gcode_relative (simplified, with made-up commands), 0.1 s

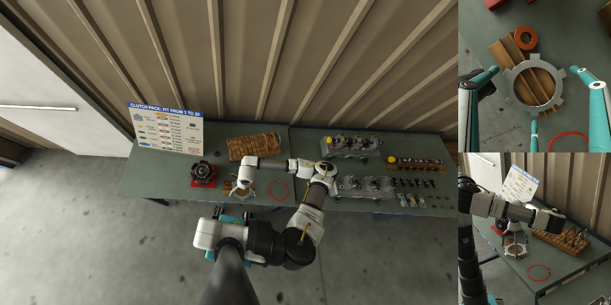R 301 -27 27, 0 0 -100, 66 -75 0, 172, tips 0 -93 199, 80 46 200, -80 46 200. Base. Camera 38 6 1122, 42 9 -91, 20 -98 0

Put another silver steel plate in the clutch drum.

G91 G1 X-0.7 Y0.2 Z-0.8 A0.0 B0.0 C0.0 S172.0
